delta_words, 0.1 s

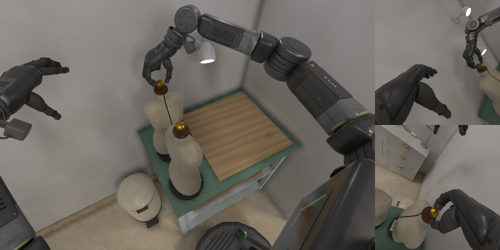R -113 453 542, -4 100 1, -97 -4 -24, 31, tips 15 23 125, 24 70 125, 6 70 125, -10 40 64, -22 40 58. L -326 324 354, 9 82 57, -13 57 -81, 96, tips 15 12 123, 21 -106 124, 4 -106 125, -13 -107 122, -28 -104 102. Base. Camera 1640, -3 80 60, 100 3 0

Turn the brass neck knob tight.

R left 1 near 1 ccw 17 close 1t500501500i500500500m500500500r500500501l500500500 L right 0 tipaway 0i500500500m500500500 B500500500
